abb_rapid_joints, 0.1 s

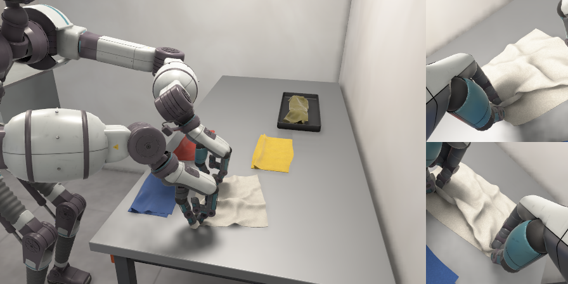R joints 114 58 -93 94 73 -48 23, 828 -315 880, -3 -1 -100, 95 32 -3, 0, tips 19 48 152, 25 68 154, 9 54 86. L joints 108 13 -86 85 44 -84 82, 824 -134 880, -3 -1 -100, -99 -14 3, 0, tips 22 -48 152, 25 -68 153, 9 -55 79. Torso joints 405. Base. Camera 1038 -983 1435, -22 87 -44, 97 24 0
T_ROB_R: MoveAbsJ [113.5,58.2,-93.4,94.0,73.2,-48.5,23.3], vmax, fine, tool0;
T_ROB_R: g_MoveTo 0.0;
T_ROB_R: Set_thumb [18.6,48.4,151.8];
T_ROB_R: Set_index [25.0,67.9,153.6];
T_ROB_R: Set_middle [9.1,54.3,85.6];
T_ROB_L: MoveAbsJ [107.7,12.7,-85.8,85.2,43.5,-84.4,81.9], vmax, fine, tool0;
T_ROB_L: g_MoveTo 0.0;
T_ROB_L: Set_thumb [22.3,-48.2,152.0];
T_ROB_L: Set_index [24.8,-68.1,153.4];
T_ROB_L: Set_middle [9.1,-55.5,79.3];
Set_torso [404.6];
Set_base [0.0,0.0,0.0];

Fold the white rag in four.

T_ROB_R: MoveAbsJ [113.4,58.6,-93.4,94.3,73.1,-48.5,23.4], vmax, fine, tool0;
T_ROB_R: g_MoveTo 5.5;
T_ROB_R: Set_thumb [22.6,37.5,153.8];
T_ROB_R: Set_index [23.0,77.9,155.6];
T_ROB_R: Set_middle [8.1,53.8,91.9];
T_ROB_L: MoveAbsJ [107.4,12.9,-85.8,86.0,43.4,-84.6,82.3], vmax, fine, tool0;
T_ROB_L: g_MoveTo 1.0;
T_ROB_L: Set_thumb [21.3,-39.1,153.0];
T_ROB_L: Set_index [23.8,-77.1,154.4];
T_ROB_L: Set_middle [9.1,-52.5,89.3];
